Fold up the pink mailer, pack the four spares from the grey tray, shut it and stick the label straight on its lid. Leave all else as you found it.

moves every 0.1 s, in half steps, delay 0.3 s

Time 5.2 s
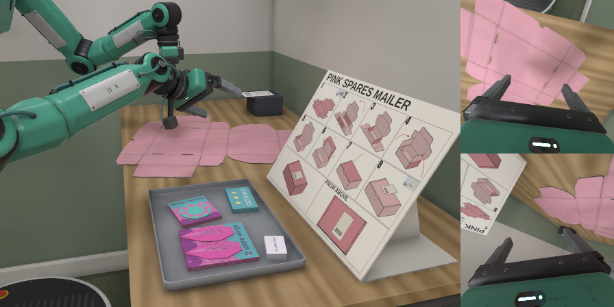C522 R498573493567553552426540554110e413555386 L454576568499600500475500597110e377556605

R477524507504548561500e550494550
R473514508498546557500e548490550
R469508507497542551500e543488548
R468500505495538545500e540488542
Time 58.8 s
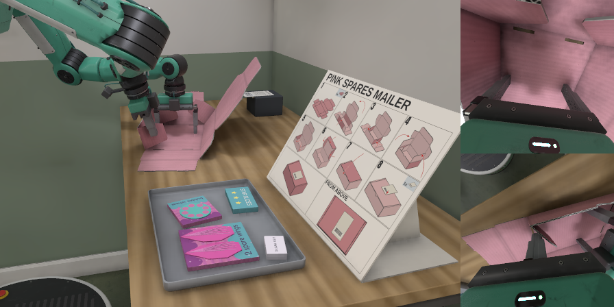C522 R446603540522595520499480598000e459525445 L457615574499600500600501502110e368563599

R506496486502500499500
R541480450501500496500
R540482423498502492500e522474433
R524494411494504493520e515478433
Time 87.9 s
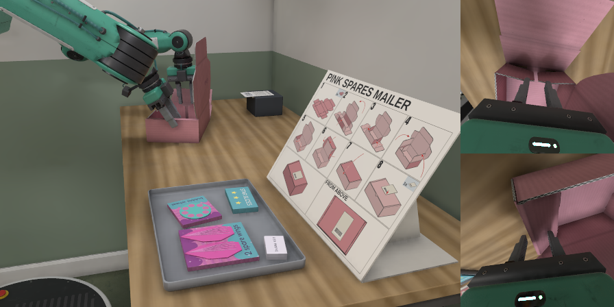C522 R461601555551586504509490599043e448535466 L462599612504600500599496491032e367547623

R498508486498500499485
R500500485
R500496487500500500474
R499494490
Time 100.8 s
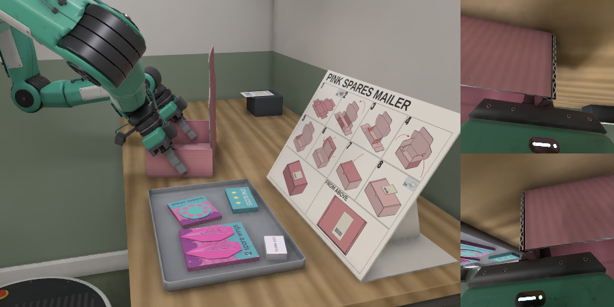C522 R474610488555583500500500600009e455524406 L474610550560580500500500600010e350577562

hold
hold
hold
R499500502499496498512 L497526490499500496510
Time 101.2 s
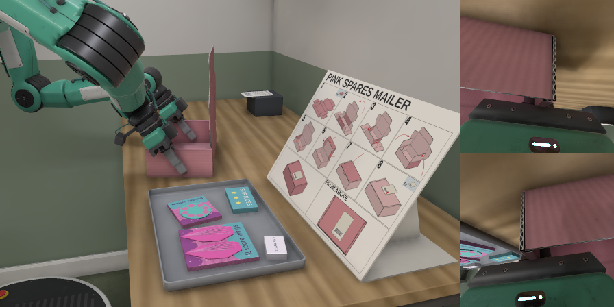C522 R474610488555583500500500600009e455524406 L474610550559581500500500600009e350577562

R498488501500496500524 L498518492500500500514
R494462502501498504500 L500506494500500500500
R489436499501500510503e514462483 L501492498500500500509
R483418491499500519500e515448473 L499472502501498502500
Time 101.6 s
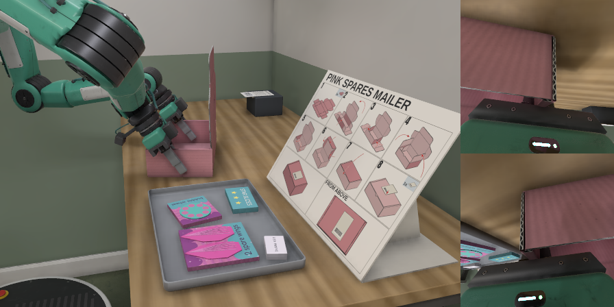C522 R473610488555584500499501600021e455524405 L473611550557582499501500600024e351577562

R481408479499498523500e511438459 L493448504500498508500
R481416449498498528500e498434436 L483422507501500516500
R485434423499500532505e482432413 L478404517501500523505
R491454413500502534500 L480412546500500529500
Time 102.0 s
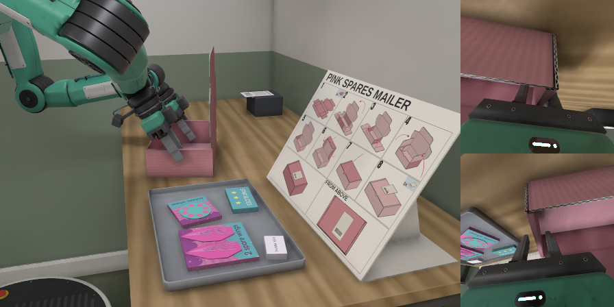C522 R471596486545589501499500600035e457513398 L473607550553585499501500600032e354577562

R497470413500506534512 L483426576500500534500
R507492425503524524500 L486438598500500535500
R516512437504546513512 L487448602500500534500
R521528446503558510500e477506473 L490468566498500521500
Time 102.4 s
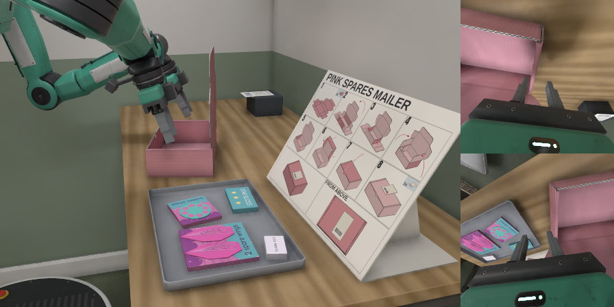C522 R469583470523597500499500600050e451501379 L469588557536593500501500600037e366574567

R523536451504560507513e482508482 L495488525500500508503
R525538453504558507500e485510486
R525540453504558507512e486512488
R527540457504556507500
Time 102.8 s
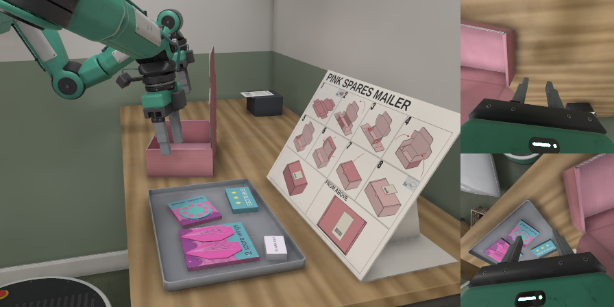C522 R473586456512599498534498594074e445501372 L467579574518598499501501600037e376569575

R527540457504556507512
R527538457504558507500
R524534461504554507500
R512522478503532503500
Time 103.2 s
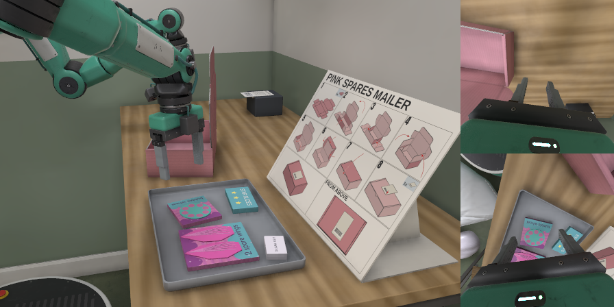C522 R479595445504600498572498570099e442504369 L467579574517598500501500600040e376569575

hold
R498498501
R498496501500500500500
hold
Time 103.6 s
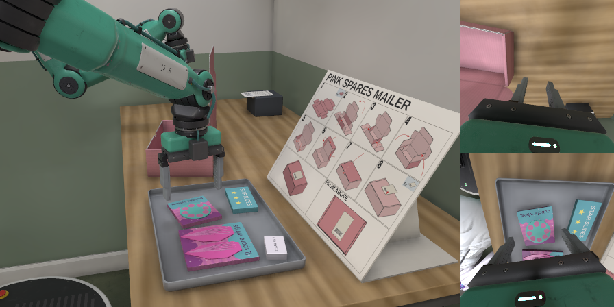C522 R484602438500600500590500544101e440506368 L467579574517598500501500600040e376569575

hold
L498498501
hold
R497498503
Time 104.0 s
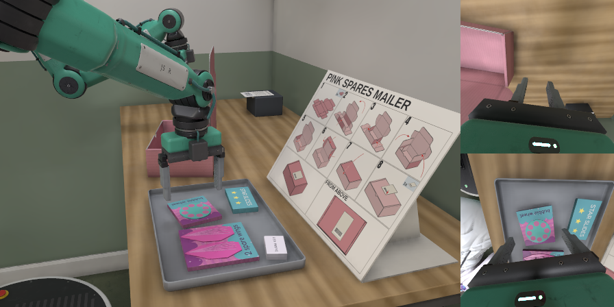C522 R484602438500600500590500544101e440506367 L467579574517598500501500600040e376569575

R497498505 L497500503
R497498503
hold
hold
R497530503
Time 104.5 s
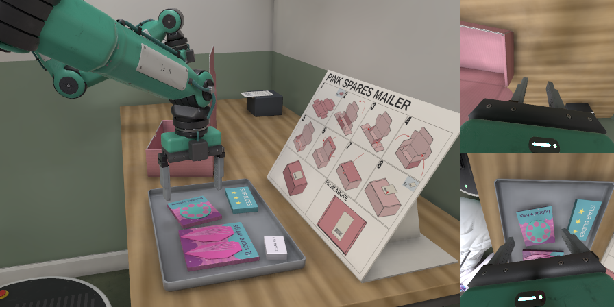C522 R483602439500600500590500544101e440506368 L467579574517598500501500600040e376569575

R495558506e511526524
R495554506e511522522
R499536502 L499498502
R498518501
hold
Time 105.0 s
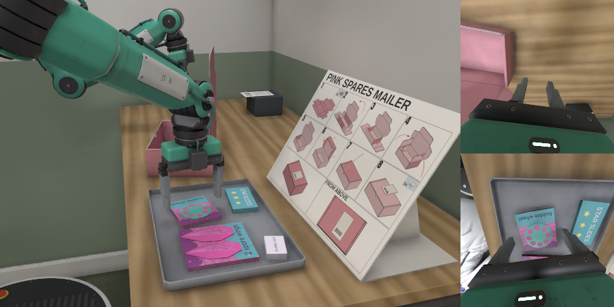C522 R483610439499600500590501544101e441510371 L467579574517598500501500600040e376569575

hold
R496498501500500500493
hold
R498498501500500500493
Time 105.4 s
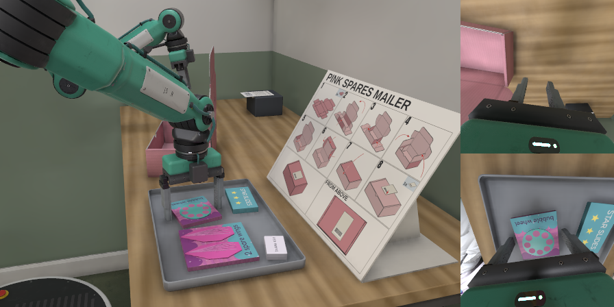C522 R483613439500600500590500544101e441511371 L467579574517598500501500600040e376569576

R498498501500500500493
hold
R498498501500500500493
hold
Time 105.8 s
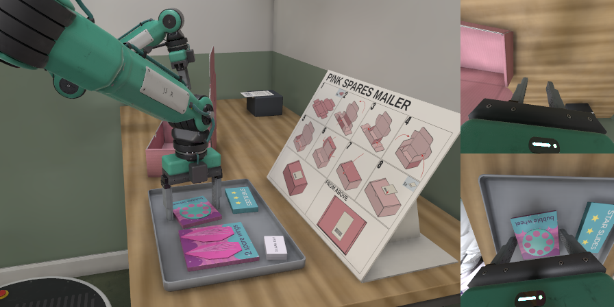C522 R483613439500600500590500544087e441511371 L467579574517598500501500600040e376569576

R496498501498500501493
hold
R498500501500500500493
R498498501
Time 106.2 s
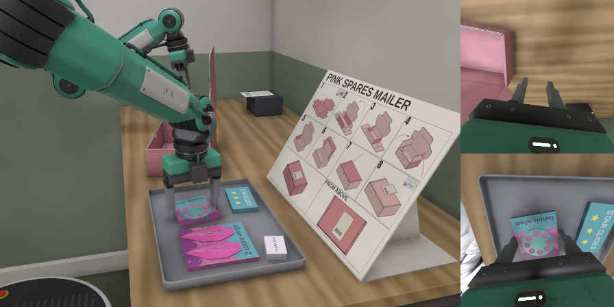C522 R483613439500600500590500544083e441511371 L467579574517598500501500600040e376569576

R498490501
R498478501
R498458501
R499446502
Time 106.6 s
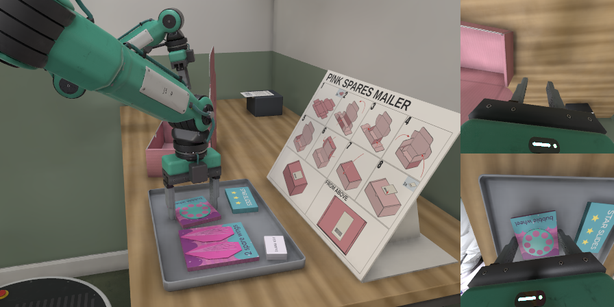C522 R483613439500600500590500544083e441511371 L467579574517598500501500600040e376569576

R499462502
R498486501
hold
hold
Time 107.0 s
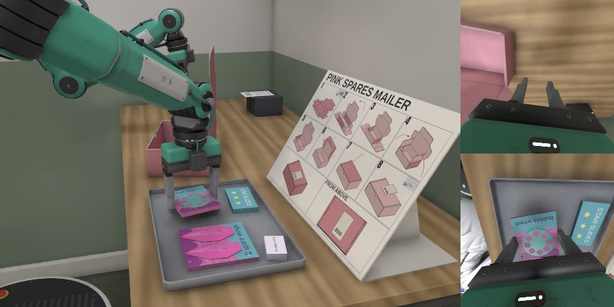C522 R483605439500600500590500544083e440507368 L467579574517598500501500600040e376569576

R496460535500494500500
R491426567500484500500e530480524
R483434574499456498500
R474460566500426500500
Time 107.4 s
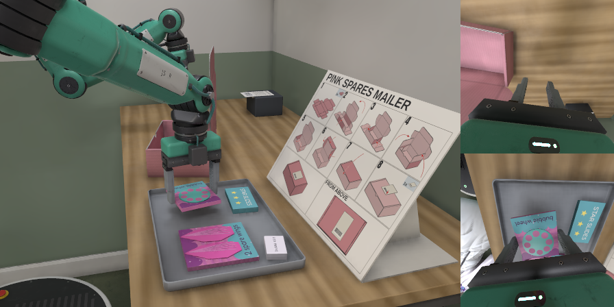C522 R483603440499600500590501544083e441507369 L467579574517598500501500600040e376569576

R469474564500414500500
R469476564500412500500e534494542
R471480571500412500500e538492551
R477482582500418500500
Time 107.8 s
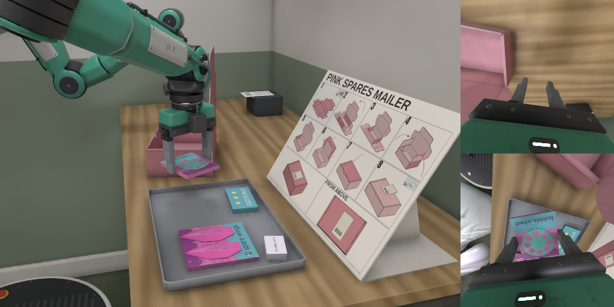C522 R479591455500600500564500577083e448504375 L467579574517598500501500600040e376569576

R480486594500448500500
R485492605500478500500
R491496617e542518606
R496498626e539516618
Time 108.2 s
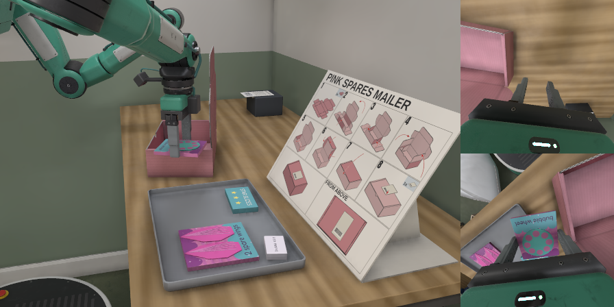C522 R474587472500600500507500600083e456504389 L467579574517598500501500600040e376569576

R499500630e530518622
R500500632e520518623
R500500632e511518626
R498506624e501518623
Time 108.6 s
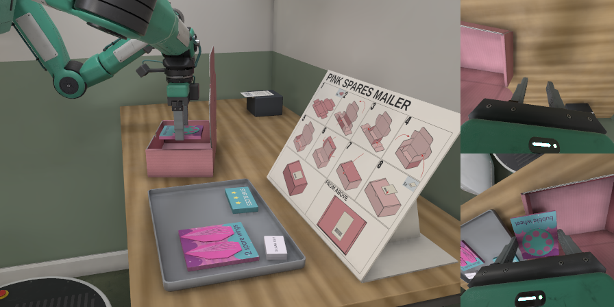C522 R473587499500600499501501600083e464508414 L467579574517598500501500600040e376569576

R498528599
R498556571
R498586536
R498600509e475548528
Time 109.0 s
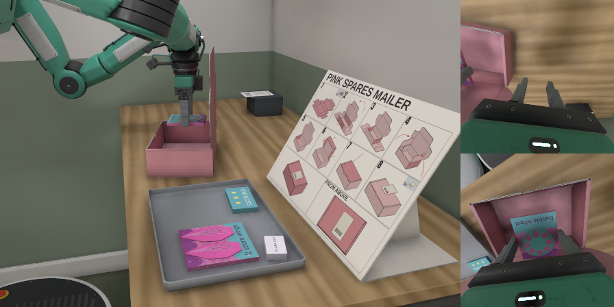C522 R473589527500600499501501600083e465512440 L467579574517598500501500600040e376569576

R499584496
R501556496
R498528494
R499506496500498500510
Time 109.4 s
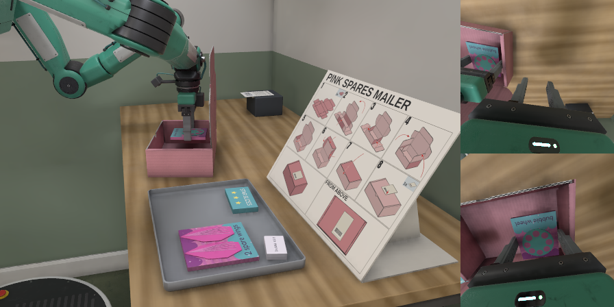C522 R473608535500600499502501600083e460522449 L467579574517598500501500600040e376569576

R499498496500498500508
hold
hold
hold
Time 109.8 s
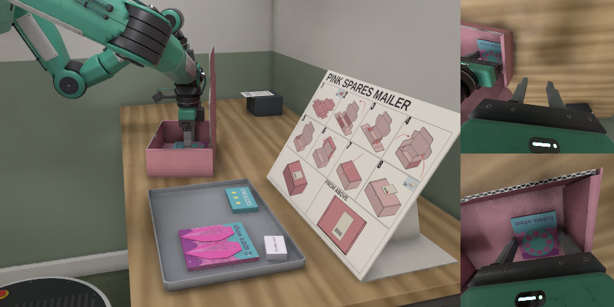C522 R473613534500600500501500600093e459524449 L467579574517598500501500600040e376569576

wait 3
R499500496
hold
R499498498
hold
hold
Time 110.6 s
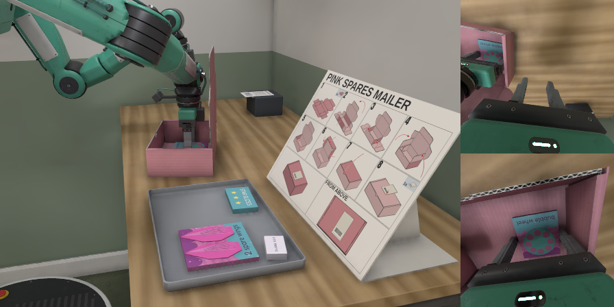C522 R473613534500600500501500600091e459524449 L467579574517598500501500600040e376569576

R499464498
R499428496
R500402492e525454478
R498396480e527444465
R499422440e522456433
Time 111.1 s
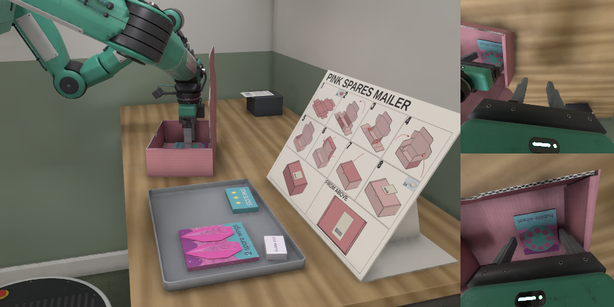C522 R473606534500600500501500600091e461521447 L467579574517598500501500600040e376569576

R497460399e512474400
R497486371e500486381
R498496361e491484371
R497500357e480482370
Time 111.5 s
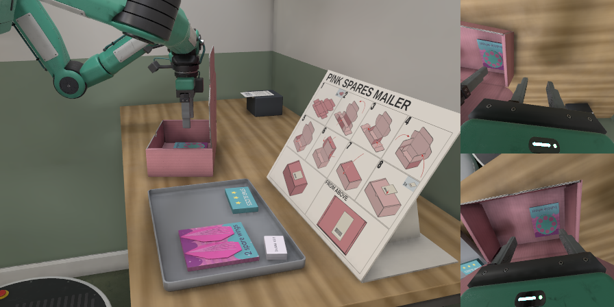C522 R473590525501600500501500600091e465512438 L467579575517598500501500600040e376569576

R497500359e470482373
R505504365e465480383
R515508376498500501505e461482399
R538514390498496501500e466482422
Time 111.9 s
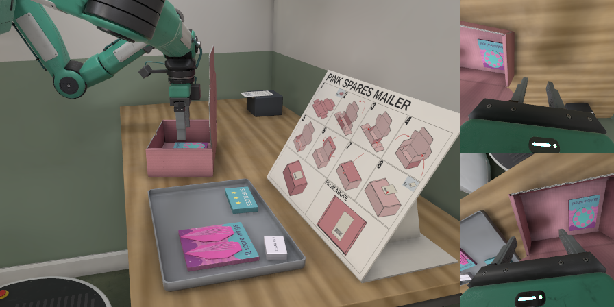C522 R473589490501600500501500600091e461507402 L467579574517598500501500600040e376569576

R559522405500490500511e474486447
R584528425500484500500e486496475
R602536438498482501507e501504504
R613540445498482501500e511510522
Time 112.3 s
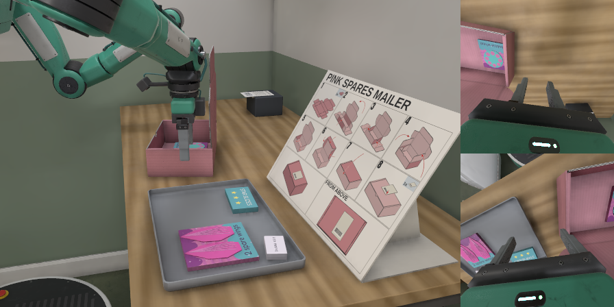C522 R481592465501600500497500600103e453503384 L467579574517598500501500600040e376569576

R611536452500482500500e514514531
R567520474499488498500
R519504492
hold
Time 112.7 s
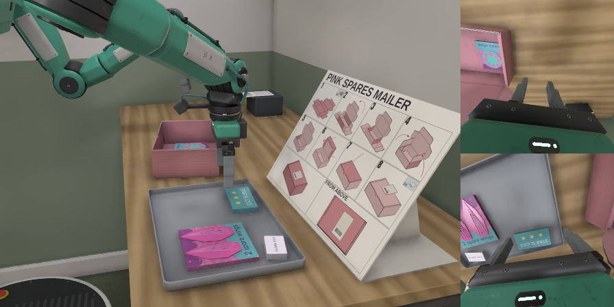C522 R506601452499600500483500598110e455505386 L467579574517598500501500600040e376569576

hold
hold
hold
hold
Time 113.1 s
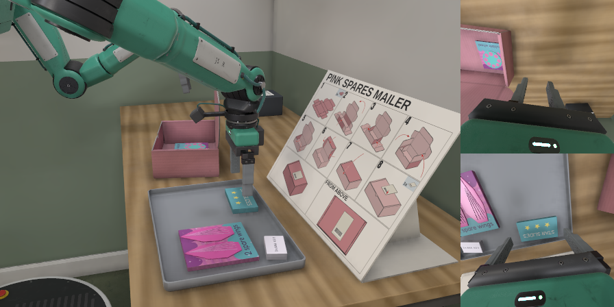C522 R508602451500600500481500598110e455505387 L467579574517598500501500600040e375569576

hold
R497496503
R497496505
hold
hold
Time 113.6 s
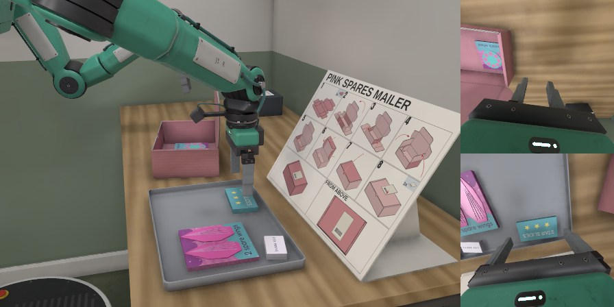C522 R508602451500600500481500598110e455505387 L467579574517598500501500600040e376569576

hold
R497528503
R497558503500502500500
R497556503
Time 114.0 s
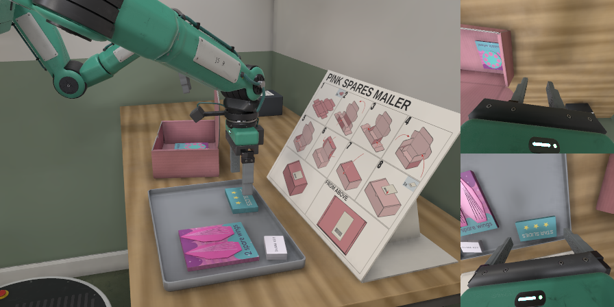C522 R508602452500600500481500598110e455505388 L467579574517598500501500600040e376569576

R499536502
R498516501
hold
hold
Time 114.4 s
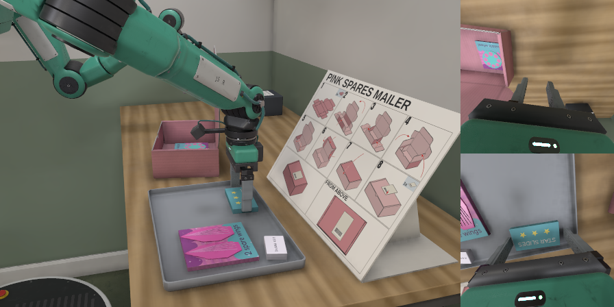C522 R508613452500600500482500598110e455511392 L467579574517598500501500600040e376569576

R498498501500500500493
R498498501
R498498501500500500493
hold
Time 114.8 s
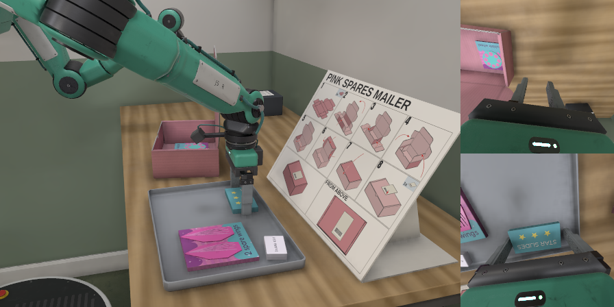C522 R508613452500600500482500598102e455512392 L467579574517598500501500600040e375569576

R498498501500500500493
hold
R496496501500500500493
R496490501
R498478501
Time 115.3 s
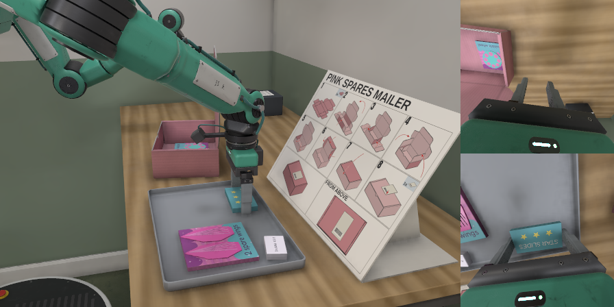C522 R508613452500600500482500598098e455512392 L467579574517598500501500600040e376569576

R498458501e506476492
R498446501
R498460501
hold
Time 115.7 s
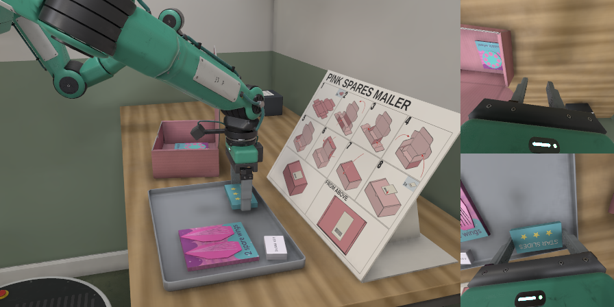C522 R508609452500600500482500598098e455509390 L467579574517598500501500600040e376569576

hold
hold
R463460501
R425422500499502498500
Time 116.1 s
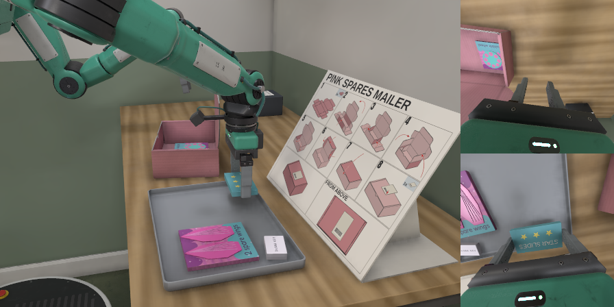C522 R508604452500600500482500598098e455506388 L467579574517598500501500600040e376569576

R399424505500508500500
R388446517501514502500e480478462
R402464536500514500500e495488489
R425474558498512501500e511502517
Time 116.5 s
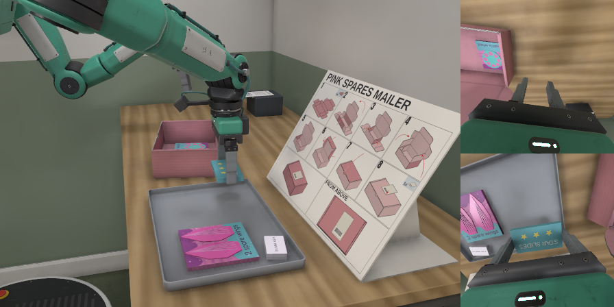C522 R495592453501600500485500599098e451501379 L467579574517598500501500600040e376569576

R455486587e533514555
R481494610501502502500e546520582
R495498623e549522600
R500500625e545522610
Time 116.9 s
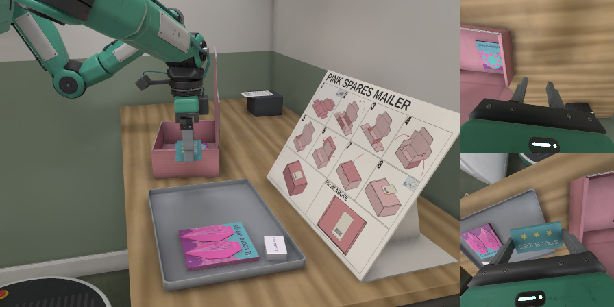C522 R478587465501600499493501600098e453501382 L467579574517598500501500600040e376569576

R501502623
R502508616
R500534592
R499560561
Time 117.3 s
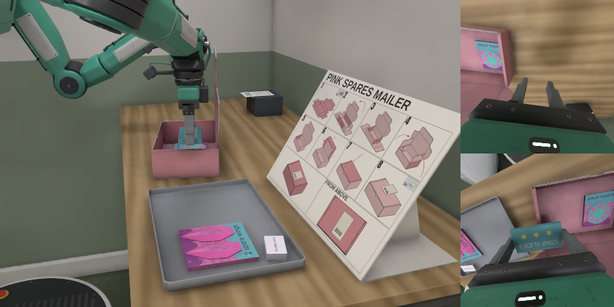C522 R479587492500600499493500600098e463505405 L467579574517598500501500600040e376569576

R498584530e491544547
R500594506e486544531
R499580496e487538519
R499554496
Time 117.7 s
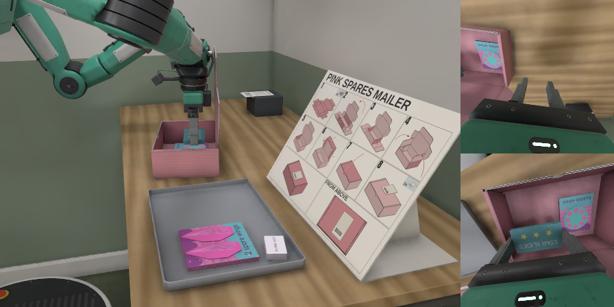C522 R479600508499600499493501600098e464514422 L467579574517598500501500600040e376569576

R499524498
R498506499499500498510
R499498498499500498508
hold
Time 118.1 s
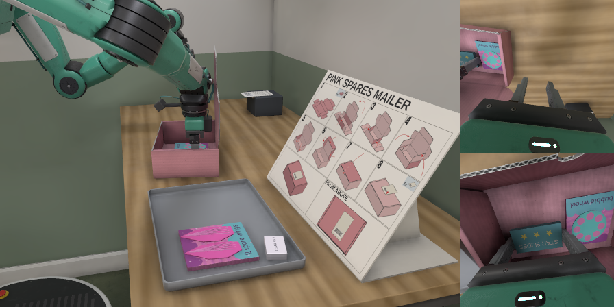C522 R479613507500600500493500600098e461520425 L467579574517598500501500600040e376569576

hold
R498498499
hold
hold
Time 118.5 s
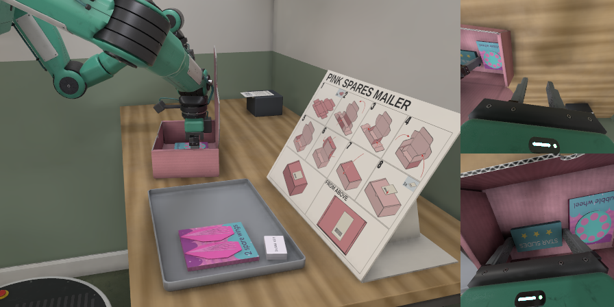C522 R479613507501600500493500600106e461520425 L467579574517598500501500600040e376569576

hold
hold
R499498498
R499500498
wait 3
R499466498
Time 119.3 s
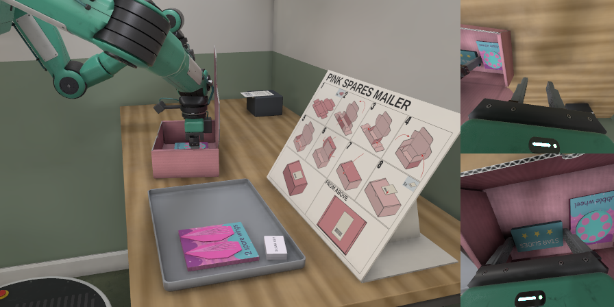C522 R479613507500600500493500600106e461520424 L467579574517598500501500600040e376569576

R499430498
R498404492
R497396482e515446466
R496422445e505452440
R495458406e489466409
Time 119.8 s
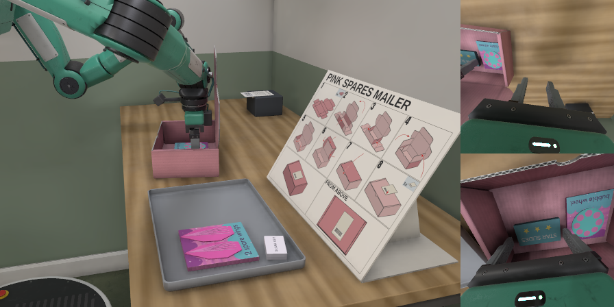C522 R479603507501600500493500600106e463514420 L467579574517598500501500600040e376569576

R492484377501500502500e475474389
R493496366
R497500363
R502502368498500501497
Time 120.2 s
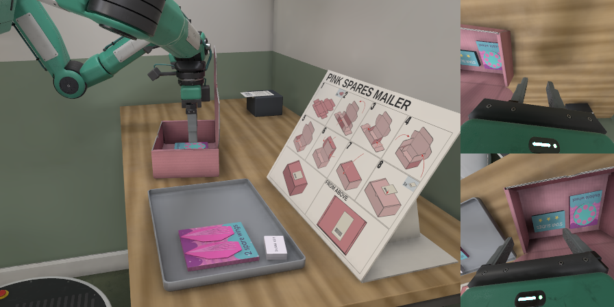C522 R479589492501600500493500600106e461505401 L467580574517598500501500600040e376569576

R517506376e454474416
R535510381500502500493
R555514390
R569520396498504501493
